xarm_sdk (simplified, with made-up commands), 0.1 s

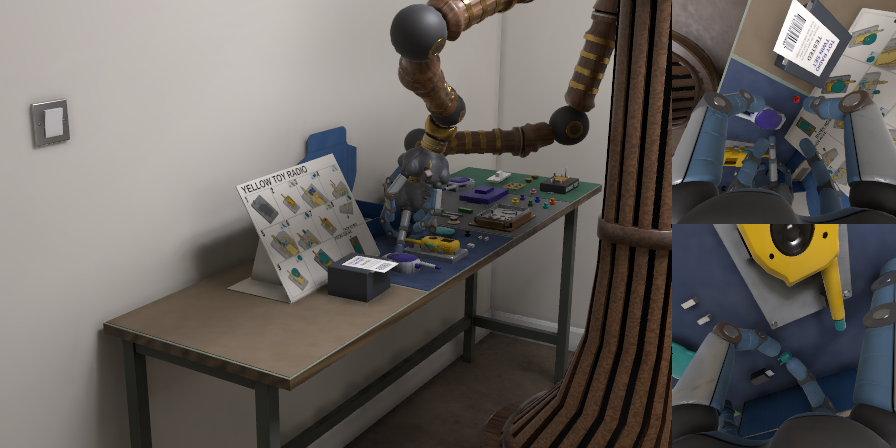R 542 88 6, 11 4 -99, 92 37 12, 20, tips 0 -20 162, 144 0 160, 0 20 163, -146 0 158. L 391 353 168, 33 12 -94, 22 96 20, 80, tips 0 50 179, 50 0 179, 0 -50 179, -50 0 179. Base. Camera -689 2228 783, 54 -79 -28, -83 -56 -1
right.set_servo_cartesian([541.9, 87.8, 5.5, 173.0, 0.3, 112.1])
right.set_gripper_position(87)
right.move_thumb(0.0, -20.2, 162.4)
right.move_index(143.6, -0.3, 159.7)
right.move_middle(-0.2, 19.5, 163.3)
right.move_ring(-145.6, 0.3, 157.9)
left.set_servo_cartesian([390.7, 353.3, 167.5, 168.0, 16.8, 163.6])
left.set_gripper_position(347)
left.move_thumb(0.0, 49.7, 178.9)
left.move_index(49.6, 0.4, 178.9)
left.move_middle(-0.1, -49.7, 179.0)
left.move_ring(-49.7, -0.2, 178.9)
base.move(0.0, 0.0, 0.0)

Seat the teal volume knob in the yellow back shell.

right.set_servo_cartesian([538.3, 85.6, 5.9, 173.1, 0.3, 112.3])
right.move_thumb(0.0, -20.3, 162.4)
right.move_index(146.5, -0.3, 156.8)
right.move_middle(-0.2, 19.4, 163.4)
right.move_ring(-146.2, 0.3, 157.9)
left.set_servo_cartesian([390.7, 353.2, 167.6, 168.1, 16.8, 163.6])
left.set_gripper_position(346)
left.move_thumb(0.0, 49.0, 178.8)
left.move_index(49.3, 0.5, 178.8)
left.move_middle(-0.1, -49.4, 178.9)
left.move_ring(-49.8, -0.1, 178.8)
base.move(0.0, 0.1, 0.0)
